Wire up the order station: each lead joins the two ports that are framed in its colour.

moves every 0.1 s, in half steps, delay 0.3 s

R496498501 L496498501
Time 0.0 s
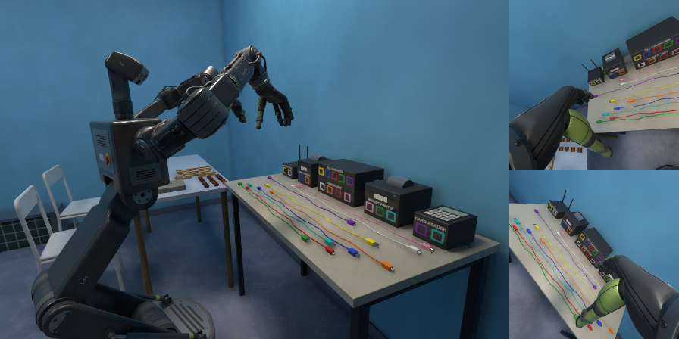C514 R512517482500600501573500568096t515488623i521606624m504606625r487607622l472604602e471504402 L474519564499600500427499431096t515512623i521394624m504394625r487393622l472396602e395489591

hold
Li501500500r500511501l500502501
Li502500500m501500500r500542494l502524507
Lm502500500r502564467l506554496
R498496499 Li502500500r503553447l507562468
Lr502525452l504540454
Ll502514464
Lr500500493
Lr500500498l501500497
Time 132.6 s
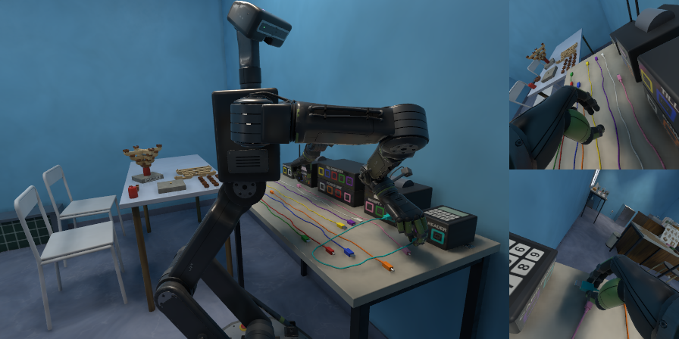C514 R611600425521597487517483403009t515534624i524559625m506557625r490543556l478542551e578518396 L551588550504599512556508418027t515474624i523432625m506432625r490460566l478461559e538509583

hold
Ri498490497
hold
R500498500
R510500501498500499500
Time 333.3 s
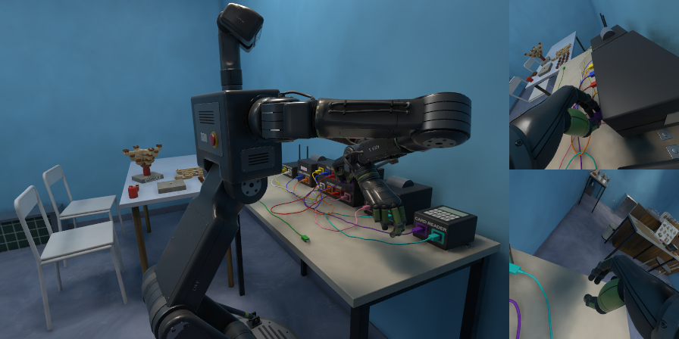C514 R588587419511599494516492402028t515525624i524568625m506569625r490540566l479539560e589513382 L590582518509599513554506416008t514460624i523435627m505439625r490457556l478458551e537520528

R475500519501524498500t500498500i500501500r500500501e514492532 L494496498t501513500i500496499m500493500r500502506l501502504
R468500521501526498500t500496501r500500501l500500501e514494532 L494488498499502497500t501514500i500496499m500492500r500501504l500501503
R466500520501526498500 L489478496t500509500m500493500r500500502
R467500523501526498500 L476468496500496500500m500497501r500500502l500500502e497470514
R469502523500526500500e509500530 L458466499500492500500m500500501r500500502e499458523
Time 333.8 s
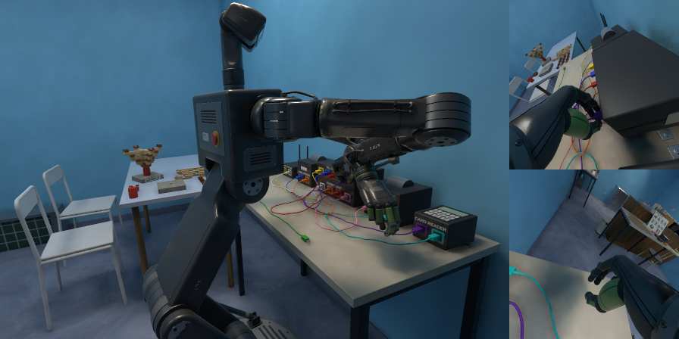C514 R586588422511599493503493400022t515529624i524565625m506567625r490540566l479539559e591512387 L590582518509599513554506416016t515466624i524434626m506437625r490458560l478459555e537520529

R469502523501526498500e510492533 L432476509501482498500t500499500i500501500r500500502e490458543
R466502525501526498500e509496529 L409488520498470499500t500500501i500499500r500501503l501501502e478472558
R461502527503526499500 L406494540498466499500t500493499i500503499m500503498r500501501l501501501
R461502529503526499500 L416496556498466499500t500499500i500501500m500502499r500501501l501501502e468456563
R461502527500526500500 L422498569498466499500t501492498i500504499m500505498r500500499l501500500e464432557
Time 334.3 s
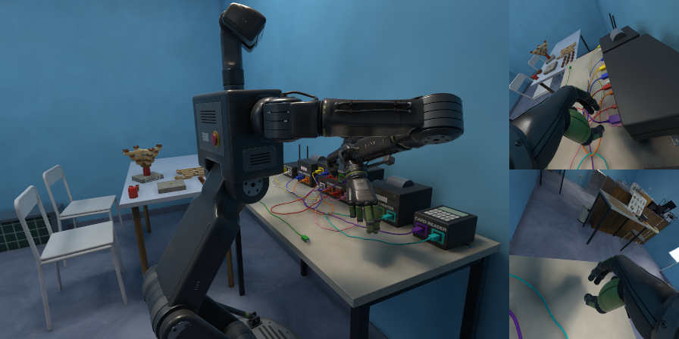C514 R577589428510599490478493403025t515527624i524567625m506567625r490540566l478539560e594513396 L581576518509599514560506420029t515475624i524431625m506431626r490459564l478460558e535512536

R463502528500526500500 L426496576500466500500t500502501i500500501m500500501r500500501l500500501e454444562
R461502527503524499500 L427498579499468502500t500495499i500501500m500502500r500500499l500500499e448468565
R461502529503524499500 L428500581498468499500t500504501i500499501m500498501r500500501l500500501e443466561
R461502527501526498500 L428498581498470499500e437472561
R461502527501526498500 L427498579500470500500t500504501e433484560
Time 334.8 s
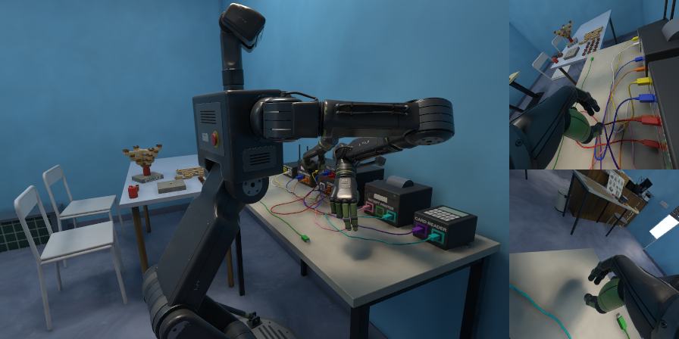C514 R567590436509599488454493411025t515527624i524567625m506567625r490540566l478539560e595515404 L558575533506599515582504442020t515469623i524434625m506435624r490460565l479461559e524500555

R461500529503526499500 L427498579500470500500e427496560
R461500529502526501500 L428498577500470500500e421502558
R461500527500526500500 L424498574500470500500e419500551
R461500527501526498500 L423498573500470500500e415502545
R461500527503526499500 L421498570500472500500e407512543
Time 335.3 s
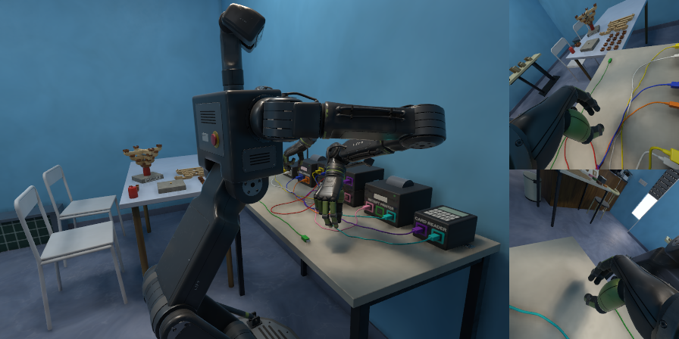C514 R557591443508599487434496425025t515527624i524567625m506567625r490540566l478539560e596519410 L539575555502599516595503468025t515473624i524433626m506433625r490460566l479461560e506494572

R464500526503526499500 L420498568500472500500e406514536
R465500522501526498500 L420498568501472498500e409508526
R468502521500524500500 L421498566500472500500
R472502520502524501500 L421500566500472500500
R473502518503526499500 L421504566500472500500
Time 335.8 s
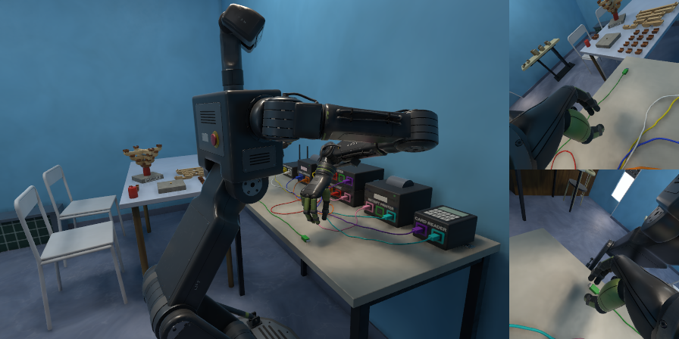C514 R547591451506599486417497444025t515527624i524567625m506567625r490540566l478539560e596522415 L517575576499599515600502496025t515473624i524433626m506433625r490460566l479461560e481496585

R471504518503526499500 L421514564500470500500
R470506519503526499500 L424526561500470500500
R476508515501524498500 L428542556500468500500
R482506511500520500500 L434554552503468499500e465534499
R489504507502514501500e500500500 L447556543503472499500e474538502
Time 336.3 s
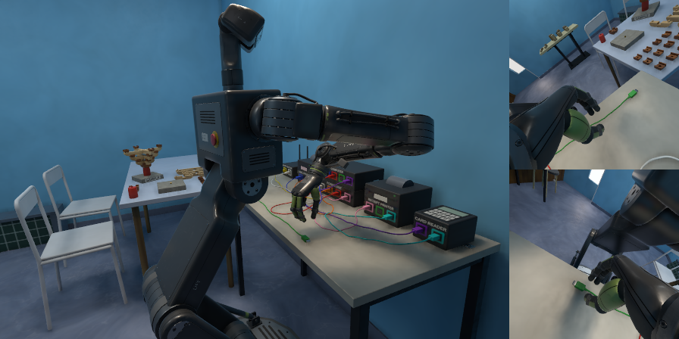C514 R539592457504599485406498465025t515527624i524567625m506567625r490540566l478539560e595524417 L495577595495599513597501523025t515473624i524433626m506433625r490460566l479461560e456500588

R493502502503510499500e501496498 L457552534500476500500e487534502
R498502499 L468540525500480500500
L478528516501486498500
L490512505
L496502499
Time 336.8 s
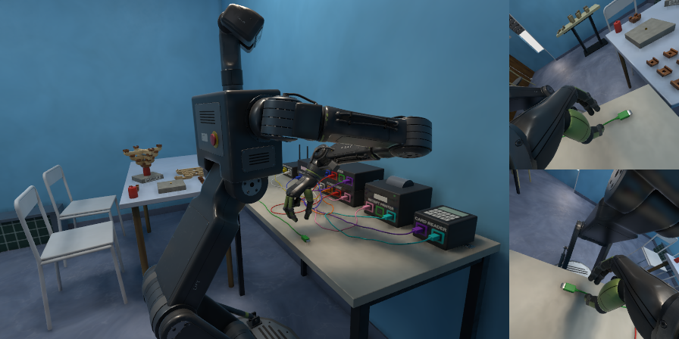C514 R534594461502599485402500482025t515527624i524567625m506567625r490540566l478539560e595526417 L479591609492599511587501549025t515473624i524433626m506433625r490460566l479461560e447509588

hold
hold
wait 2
R500498494 L503496497
L504496495
hold
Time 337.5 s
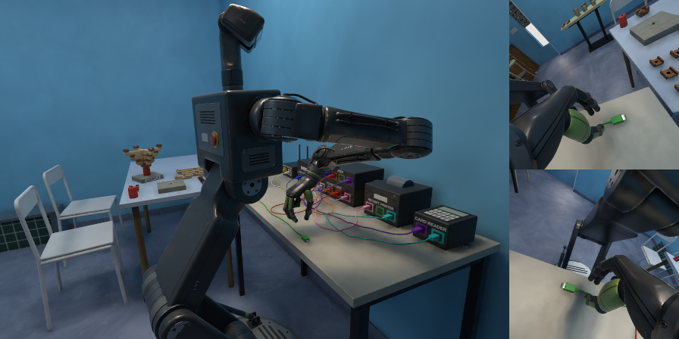C514 R534594461502599485402500482025t515527624i524567625m506567625r490540566l478539560e595526417 L476595611492599511584500555025t515473624i524433626m506433625r490460566l479461560e446510588

hold
hold
R503510491500502500500 L494508506502498501500
R505522480 L491518514
R508534471500504500500 L487530521502496501500e516520501
R508542469500506500500 L486540523502494501500e520526503
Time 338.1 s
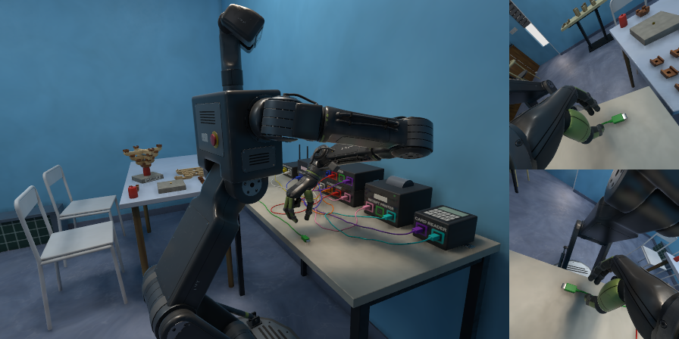C514 R534594460502599485402500482025t515527624i524567625m506567625r490540566l478539560e595526416 L477595611492599511584500554025t515473624i524433626m506433625r490460566l479461560e447510588

R505540479 L490538516
R502532488 L496530507
R500522494 L498520499
R497514497 L497512497
R497508497 L497506497500500500500
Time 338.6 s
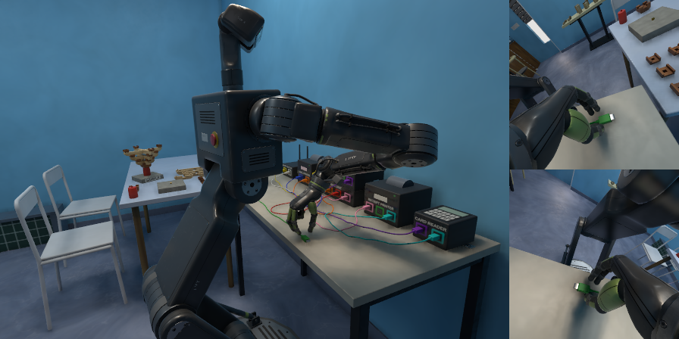C514 R536604455502599485401500486025t515527624i524567625m506567625r490540566l478539560e594530410 L474604616491599512582500558025t515473624i524433626m506433625r490460566l479461560e451515588

R499504497 L497502497
hold
hold
Rt500505500i500495500m500497501 L501500498t500494500i500506500m500503501
hold
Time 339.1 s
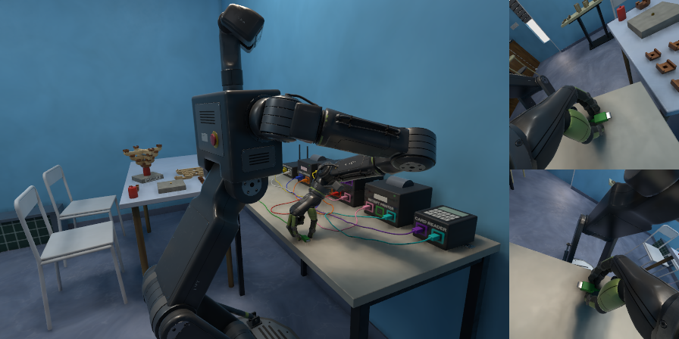C514 R536608454502599485401500486025t515527624i524567625m506566624r490540566l478539560e593532410 L473608616491599512582501558025t515473624i524433626m506434624r490460566l479461560e452516588

Rt500505500i500495500 Li500506500
Rt500504500i500495500m500496501 Lt500495500i500506500m500504501
Rt500504500i500495500m500496501 Lt500495500i500506500m500505500
Rt500502500i500497500 Lt500500499i500501499
R503504499t500499500i500500499m500495501 Lt500501499m500505500
Rm500495500 Lm500505500
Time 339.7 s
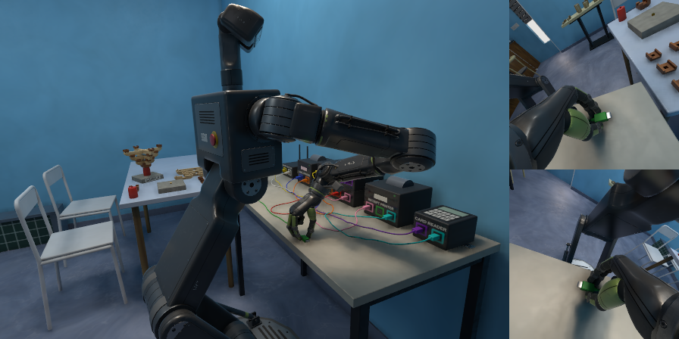C514 R536607454501599485401499485016t515532624i524561625m506564625r490540566l478539560e593532410 L473608616491599511582501558015t515468625i524439626m506437625r490460566l479461560e452516588

Rm500495500
Rt500506498i499498499m500498499 Lm500505500
Rt501516495i499494498m500495497r500500498l501501498 Li500499500m499500500
Rt502524491i498489497m499491495r500500497 Lt501490497i499504499m499504498r500500498l500500499
Rt503525490i498488496m499489495l501500497 Lt502480494i498508497m499508496r500500497l500500497
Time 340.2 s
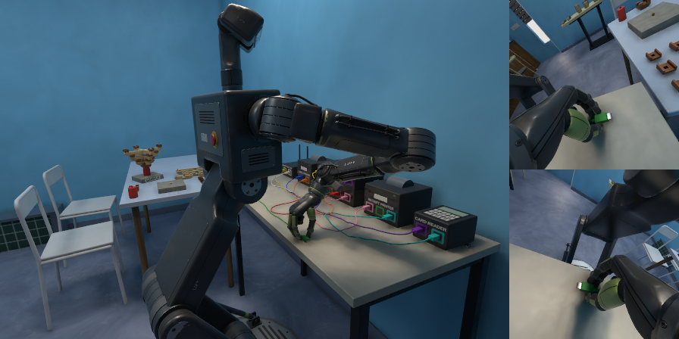C514 R535607454501599485401499485014t515531625i524560625m506559625r490540566l478539560e593532410 L473608616491599511582501558014t515470624i524440625m506442625r490460566l479461560e452516588

Rt503525490r500500497l501500497 Lt502474491i498512496m500511495
R501500498r500500497 L501498498t502476491r500500497l501500497
R501494498l500500498 L501490498m499511495r500500497l501499497
R501484496r500500497l500500498 L501476498t502477491i498512496
R501472496t502521492i498490496m499491496l500500498 L504458493500502500500t502480492i498511496m499510495r500500497l500500498
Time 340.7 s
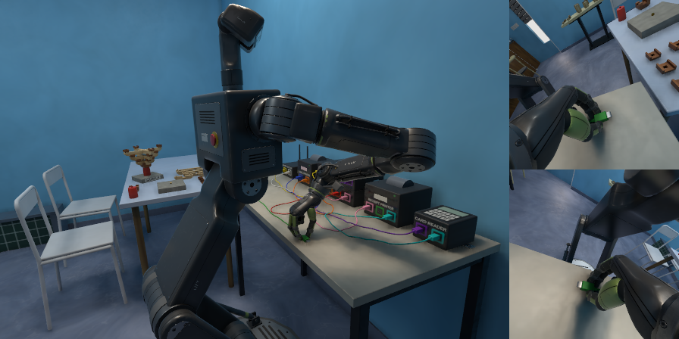C514 R536608454502599485401499485009t515535624i524560625m506558624r490540563l479539557e593532410 L473608616491599511582501557010t516467624i523441625m506443624r490460564l479461558e452516588

R504460495500498500500t502517494i499492497m500493497r500501497l500501498 L510440484500508500500t502480493m500510496r500500497l500500498
R511446491500488500500l500501498 L525424470502516501500t502479492l500500498
R522436491500478500500r500501498l500501498 L537414460502522501500t502478492i498512496m499511495r500499497l500499498
R529432489497474501500r500501498 L543412453502526501500t502476490i498513495m499512494l500499498
R532430487497472501500t502519493i498490497m499492496l500501499 L546412452499526502500
